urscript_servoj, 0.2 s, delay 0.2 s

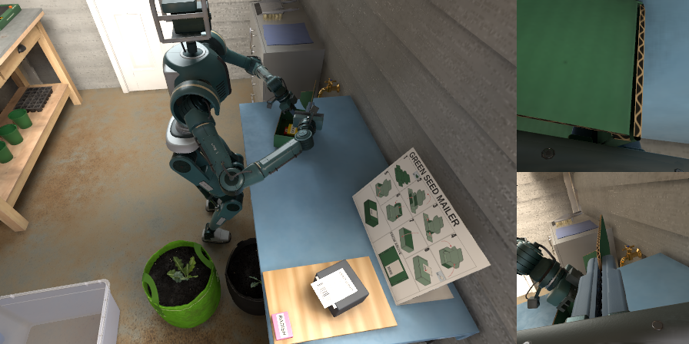R joints 45 56 -42 102 146 -45 105, 496 -132 240, 24 97 0, 97 -24 3, 2. L joints 49 32 -66 116 27 -83 57, 484 65 28, 59 -16 -79, 25 97 -1, 9. Torso joints 389. Base. Camera 273 -1117 975, 1 65 -76, 100 -1 0
servoj([0.7863, 0.9831, -0.7358, 1.7764, 2.5474, -0.7772, 1.8394]) # right
rq_move(250) # right
servoj([0.8516, 0.5518, -1.1554, 2.0308, 0.4673, -1.4438, 0.9940]) # left
rq_move(233) # left
set_torso([0.389])
set_base([0.000, 0.000, 0.0000])

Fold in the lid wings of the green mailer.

servoj([0.6104, 0.9275, -0.5394, 1.8484, 2.3868, -0.8091, 1.3604]) # right
rq_move(255) # right
servoj([0.8333, 0.5587, -1.1614, 2.0163, 0.4507, -1.4030, 0.9892]) # left
rq_move(255) # left
set_base([0.000, 0.000, -0.0003])
